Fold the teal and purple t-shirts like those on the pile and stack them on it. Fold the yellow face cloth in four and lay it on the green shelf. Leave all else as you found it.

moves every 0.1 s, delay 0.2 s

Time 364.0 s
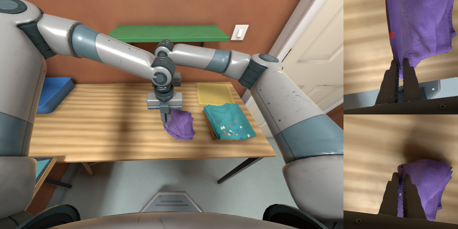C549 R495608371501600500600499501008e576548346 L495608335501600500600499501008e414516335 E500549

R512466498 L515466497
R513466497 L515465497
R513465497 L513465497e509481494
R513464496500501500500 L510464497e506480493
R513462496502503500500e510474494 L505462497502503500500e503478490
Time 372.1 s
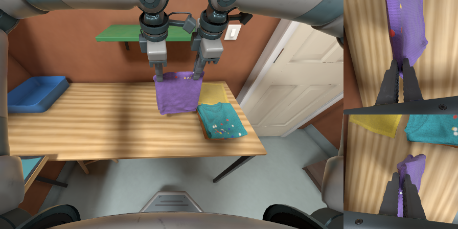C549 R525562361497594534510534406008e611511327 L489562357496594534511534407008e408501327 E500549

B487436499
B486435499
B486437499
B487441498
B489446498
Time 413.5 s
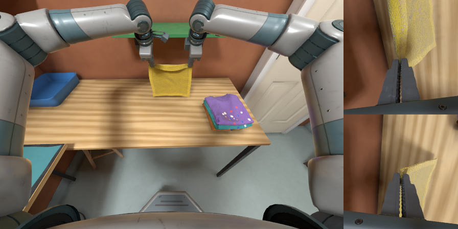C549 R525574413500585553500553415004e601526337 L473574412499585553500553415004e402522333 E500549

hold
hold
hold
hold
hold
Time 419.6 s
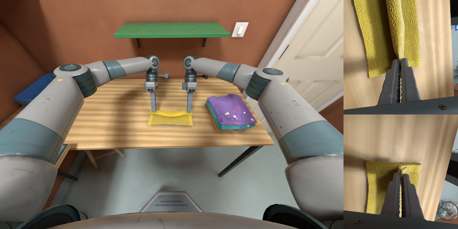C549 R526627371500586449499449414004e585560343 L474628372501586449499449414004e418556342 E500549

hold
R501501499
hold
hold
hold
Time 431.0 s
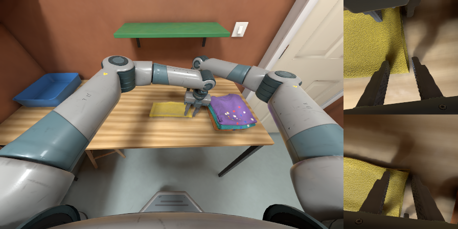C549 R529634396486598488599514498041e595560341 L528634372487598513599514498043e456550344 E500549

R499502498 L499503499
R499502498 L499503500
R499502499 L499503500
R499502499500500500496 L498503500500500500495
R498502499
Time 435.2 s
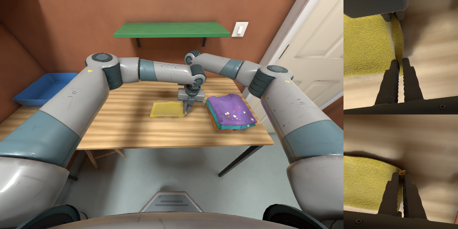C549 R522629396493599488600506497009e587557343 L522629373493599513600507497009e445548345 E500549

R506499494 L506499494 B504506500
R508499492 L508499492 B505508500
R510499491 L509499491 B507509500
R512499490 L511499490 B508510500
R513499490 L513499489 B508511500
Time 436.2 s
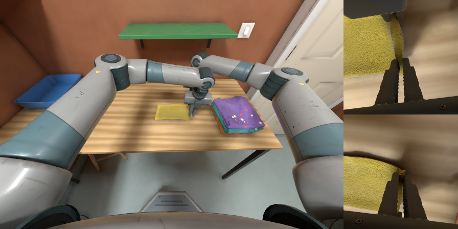C549 R531629390493599488600507497009e598557340 L530629367493599513600507497009e452548345 E500549

R515499487 L515499487 B509512500
R515499487 L514499487 B509511500
R514499488 L513499489 B508511500
R512499490 L513499490 B507510500
R510499491 L511499491 B506509500
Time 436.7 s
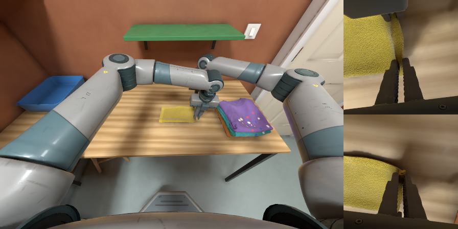C549 R538629385493599488600507497009e607556336 L537629362493599513600507497009e458548344 E500549

R509498492 L509499492 B506507500
R507499493 L507499493 B504506500
R505499495 L505499495 B503504500
L502499496
hold
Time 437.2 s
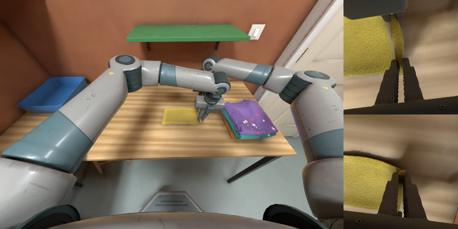C549 R543629381493599488600507497009e612556333 L542629358493599513600507497009e463549343 E500549

hold
hold
R499499499
hold
hold
R495492499500500497500 L495491499500500497500
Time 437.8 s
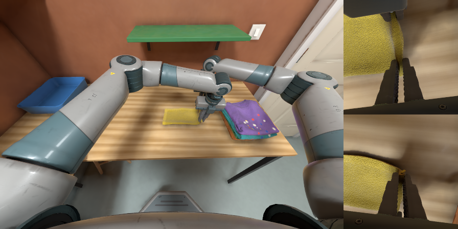C549 R543629381493599488600507497009e613556333 L543629358493599513600507497009e464549343 E500549

R491484500500500495500 L491484499500500494500
R486478500500500492500 L486478500499500491500
R483477500500501490500 L483477500499500490500
R481479500500501489500 L481479500499501489500
R479481500500501488500 L479480500499501489500
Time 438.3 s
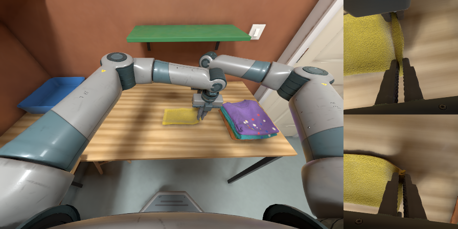C549 R540624381499599488600500497009e609554335 L540624358500599513600500497009e457547344 E500549

R476482500499500487500 L476483499499501488500
R473484500499501487500 L473484499499501487500
R470488500499501486500 L469489500499501486500
R468493500500501486500e442488513 L467493500498501485500e436513494
R466497500500500485500e436483510 L466498500498501485500
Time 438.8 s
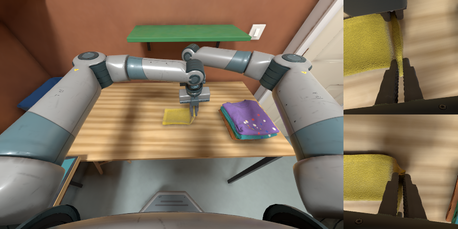C549 R531617381517598487598482496009e592547342 L530617358518598512598482496009e436547345 E500549

R465499500500500486500e432485508 L465500499499501486500
R466502499500501487500e431488505 L465503499499501487500
R467505500500501488500e433494501 L466505500499501488500
R470509500500501489500e436504499 L469510500499501489500
R472513500500500490500e440514497 L472513500499501490500
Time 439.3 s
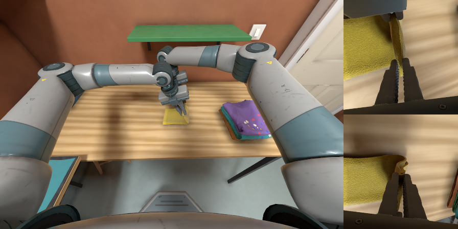C549 R517616381538592485592461495009e566541346 L515616358538592510592462495009e408554339 E500549

R476516500500500491500e447520495 L475516499499500491500
R479517500501500493500e452521493 L478517499499500492500
R482517499501500494500e459521493 L481516499500501493500
R485515499501500495500e463520492 L485515499500501495500e479518484
R491509500 L491509499500501496500e487507489
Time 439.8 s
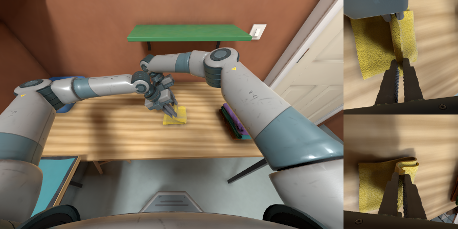C549 R505622382550585485586449494009e542543344 L504622359551585509586449495009e389562330 E500549

R497504499 Le494503494
R501502499500500500500
hold
R501499499
L500499499
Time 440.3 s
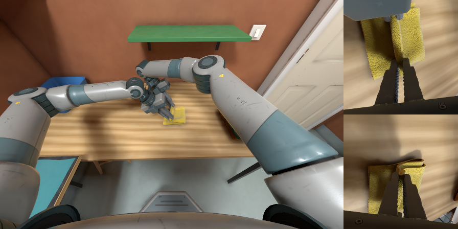C549 R502626382553583485584446494009e533549343 L500626359555583508583445494009e383568325 E500549

R499501499 L499501499
R498504499500500499500 L498504498500499499500
R497507498500500498500 L497507498
R496508498500499498500 L496509498500499498500
R496508498500499498500 L496508498
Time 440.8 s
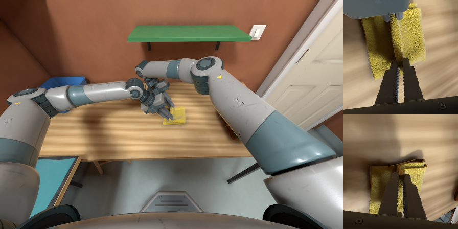C549 R501627382554583484583445494009e532550342 L500627359556583509583445494009e383569325 E500549

R497507499500499498500 L496507498
R499505499
hold
L501500499
hold
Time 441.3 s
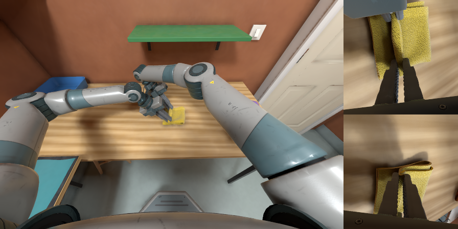C549 R500631381556581484582442495009e527554340 L498631359557582509582443495009e381571323 E500549

hold
R501498499500500502513 L501499498500499501513
R500497499500500503500 L501498498500499502500
R501497498500500504500 L501498499500500503500
R501497498500500504500 L501498499500500503500
R501498498500500503500 L500498499
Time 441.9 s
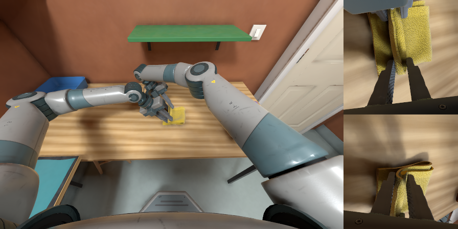C549 R499630382555582484583444495022e528554341 L498631358556583509583444496022e381571323 E500549

hold
R500499498500500501500 L501499499500500501500
L501499499
hold
hold
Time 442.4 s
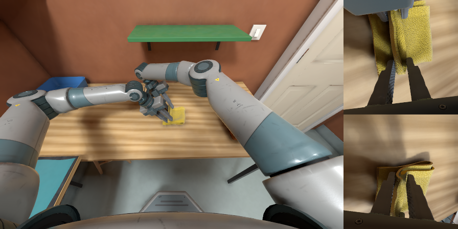C549 R499630381552584484585447495022e530552342 L498630358554584509584447496022e382570324 E500549

hold
R502499499 L501499499
R503499499 L502499499
hold
hold
hold
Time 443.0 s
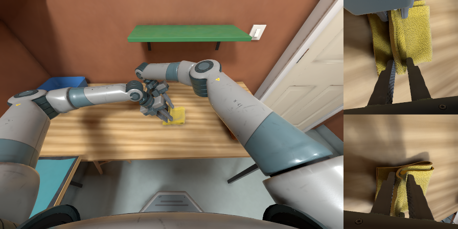C549 R500630382552584484585447495022e531552342 L498630358553584509585447496022e382570324 E500549

hold
R498496499500500504503 L499496498501500504503
R496493499501500508500 L496492498501500508500
R495489499501500512500 L494488498501501512497
R495487499502500514497 L494487498501501514500
R496486499501501515500 L496486499501501515500
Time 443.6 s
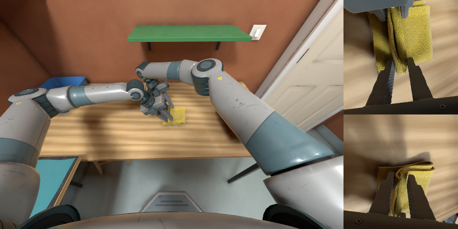C549 R499629382549586484587450495025e534551343 L498629358550586510586450495025e384568325 E500549

R498486499501501516500e538487505 L498485499502500516500
R500486499501500516500 L500486500502500516500
R501485499501500516500 L501487499501500516500
R501487498501500514500 L501488499501500514500
R501489498501500512503 L501489499501500512503
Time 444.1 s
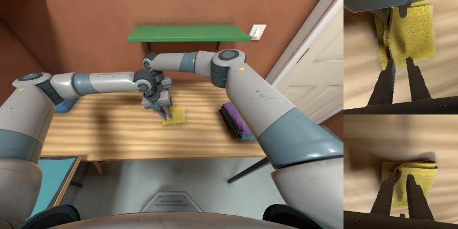C549 R497624382528595486595471494022e549545346 L496624358530595511595470494022e393557332 E500549

R501493498500500508500 L500493499501500508500
L500496499
R500498499
hold
hold
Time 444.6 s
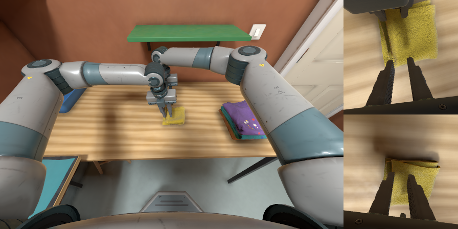C549 R497620381513598487599486494025e561543346 L495620358515598512599486494025e402550337 E500549

hold
hold
R510498499501500501500 L501499499500500501500
R519497498501500503500 L502499499500500502503
R528495498501500505500 L503499499500500503500
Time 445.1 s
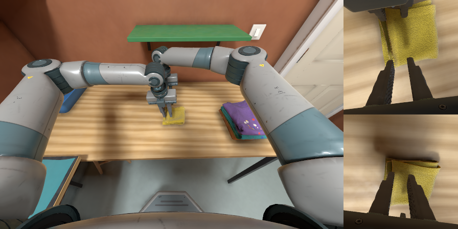C549 R497620381513598487599486494025e561543346 L495620358515598512599486494025e402550337 E500549

R532494498501500505500e539498497 L505499499500500503500
R535493498501500505500e543495494 L505500499500499503500
R536492498501500506500 L504500499500499503504
R538492497501501506500 L505500499500499503500
R540491496501501506500 L506499500500500504500
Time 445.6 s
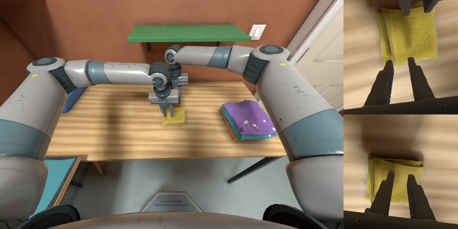C549 R511618381505599489600494494025e580541345 L497620358510599511599490494032e406549339 E500549

R543490496502502504500 L507499500500500504500e517493505
R545489495502503502500 L507500500499500505505
R546487494502504500500e542492483 L507500500499500505500
R547486492502505500500e541492482 L507500500499500505500
R548484491502505499500e540489480 L508500500499500505500
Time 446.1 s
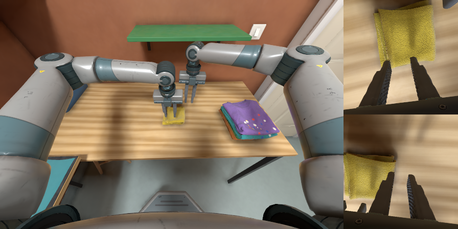C549 R527614380499600491600500491025e597540340 L499620358505599511600496495037e411546340 E500549

R548484490502505499500 L509500501499500505505
R547484489502505499500 L510501501498500505500
R545484488502505499500 L511501502498500505500
R543485486502506499500 L512502503498499505500
R540486484502507499500 L513501504499499505504
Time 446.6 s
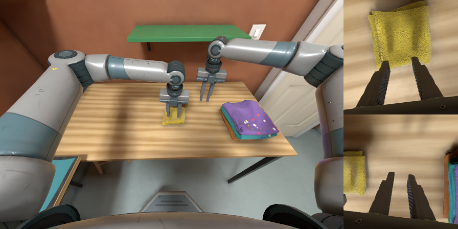C549 R548608377499600495599500483025e616536331 L503621359497600508600503495042e420545343 E500549

R538486480502508500500e533495473 L515502507499499505500
R535487475502509499500e533495471 L517502510499500506500
R533487470501510499500e531494470 L518503513498500506500
R530488467501511499500 L518503514498500506503
R527490466501511499500 L516504514498499505500
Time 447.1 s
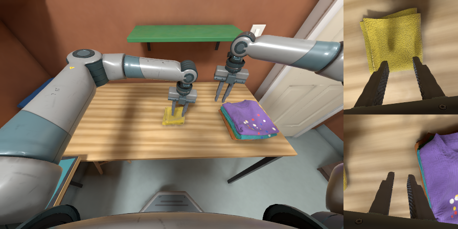C549 R566602369499600499596500472025e632534319 L510622363489599505599512495046e433545345 E500549

R523491466501510499500 L514505512499499505500
R520492467500509500500 L510508509499499504500
R516493468500509500500 L507511507499500503500
R513494470500508500500 L504516505499500502500
R510495472500507499500 L503517503
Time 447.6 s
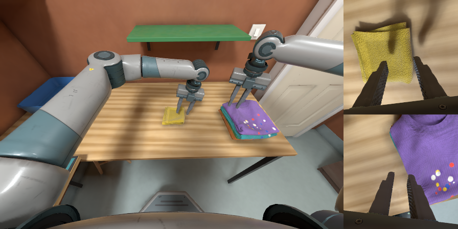C549 R577598355500600501591501458025e644533305 L516625368481598502598519496049e447546345 E500549

R506496481499505500500 L501513501500500501500
R502498490
hold
hold
hold
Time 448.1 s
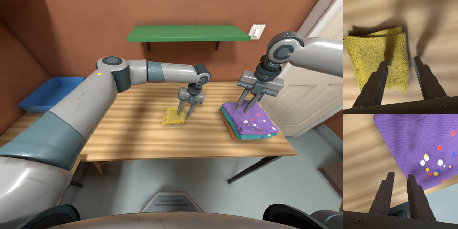C549 R581597347500600500587501450025e650534297 L517631370479598501598521496049e451551345 E500549

hold
hold
R498498499
R497498499 L498499500
L497499500
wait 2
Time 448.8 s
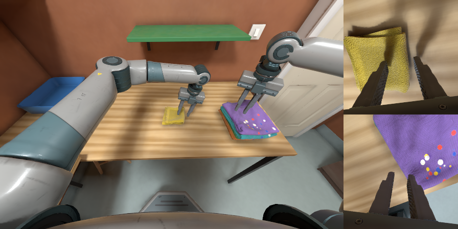C549 R580597347500600500587500450025e650534298 L517631370479598501598521496049e451551345 E500549

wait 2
L499500499
L499502499
L498503499
L498503499
L498502499
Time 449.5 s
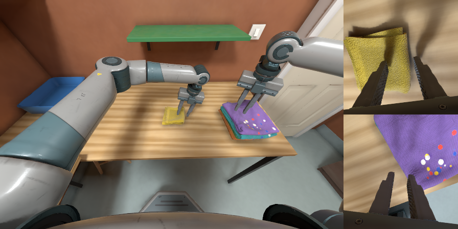C549 R580597347500600500587500450025e650534298 L517631370479598501598521496049e451551345 E500549

L499502499
L499503499
L498503499
L498503499
L498502499
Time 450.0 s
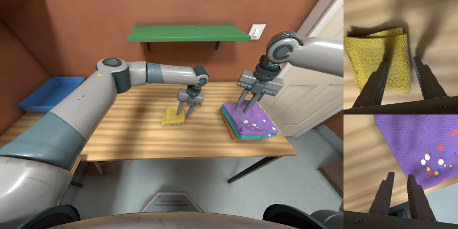C549 R580597347500600500587500450025e650534298 L516633370479598501598521496049e450552345 E500549

L498503499
L498503499
L498503499
L498502499
hold
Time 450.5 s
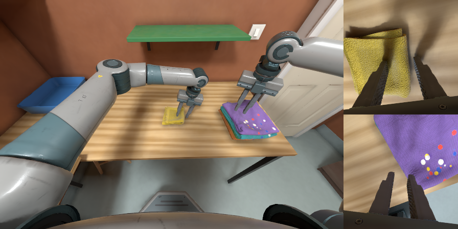C549 R580597347500600500587500450025e650534298 L516634370479598501598521496049e450553345 E500549

L498501499500500500497
L498501499
L497501499500500499496
L497501499
L496501499500500499496
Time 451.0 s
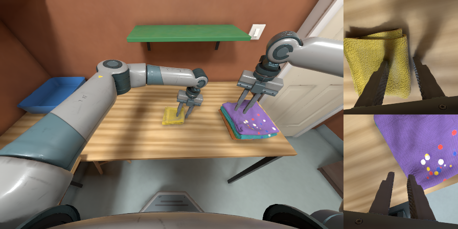C549 R580597347500600500587500450025e650534298 L516635370478598501598522496042e450553345 E500549

L496501499
L496501499500500500495
L496501499
L496501499500500500496
L495501499
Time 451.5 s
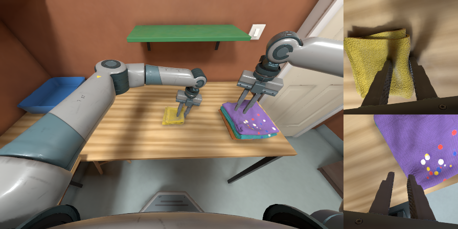C549 R580597347500600500587500450025e650534298 L514635370479598501598521496033e449553345 E500549

L496501499500500500496
L496501499
L496501499500500499495
L495501499
L496501499500500499495
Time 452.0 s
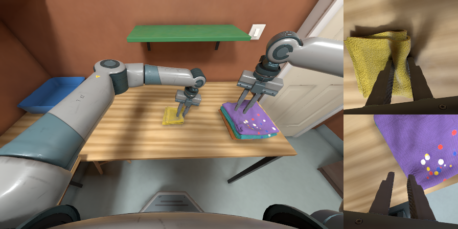C549 R580597347500600500587500450025e650534298 L513635370478598501598522496023e448553345 E500549

L495501499
L496501499500500500493
L495501499
L495501499500500500491
L494501499500500500491
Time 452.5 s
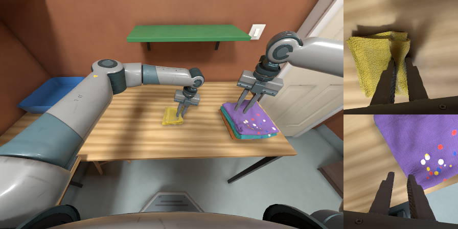C549 R580597347500600500587500450025e650534298 L512634370479598501598521496018e446553345 E500549

L494501499500500500493
L495501499500500500493
L496501499500500500493
hold
hold
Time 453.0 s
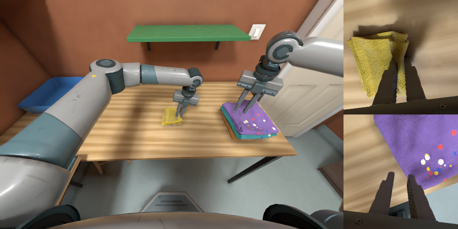C549 R580597347500600500587500450025e650534298 L510634370479598501598521496013e444553345 E500549

hold
L497493499500500499500
L495485499500500497500
R498499499 L493477499500500496500
L492472499500501496500
L491468498500503496500
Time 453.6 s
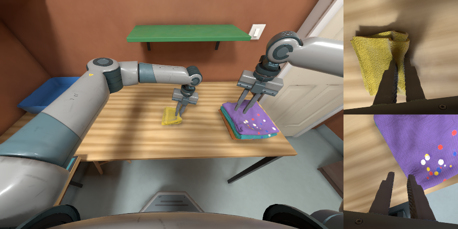C549 R580597347500600500587500450025e650534298 L509631370480598501598520495012e443552345 E500549

L489466498501506496500
L487464499501508496500
L485464499501509496500e476478497
L486466499501509496500
L488469498501510496500
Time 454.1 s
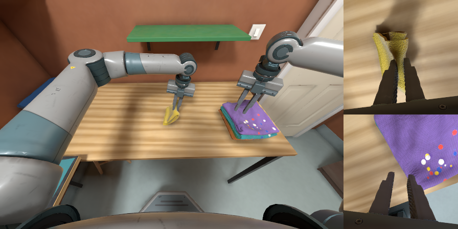C549 R580597347500600500587500450025e650534298 L505618370487599503598514488012e433545345 E500549

L491473498503512498500
L493476499504514500500
L495478499506515501500
L495480500506516501500
L495482499506516501500
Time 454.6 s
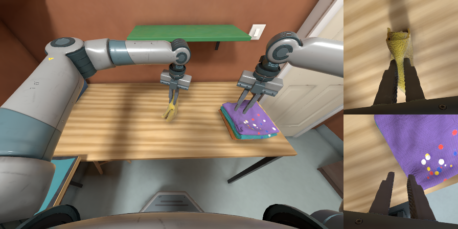C549 R580597347500600500587500450025e650534298 L501604370491599510595512470012e424535343 E500549

L495483499506516501500
L496484500506517501500
L497484500506517501500
L497484500506517501500
L497483500507517502500
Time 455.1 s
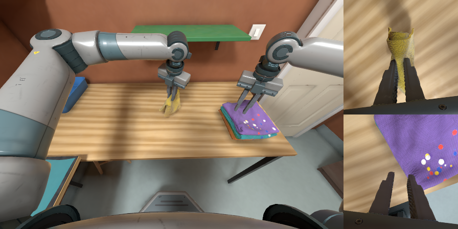C549 R580597347500600500587500450025e650534298 L500598370493598520585517451012e421532342 E500549

L497482499507517502500
L497481499507517503500
L497480500507516504500
L497480501507516505500e496483495
L497480502507516506500e498483495
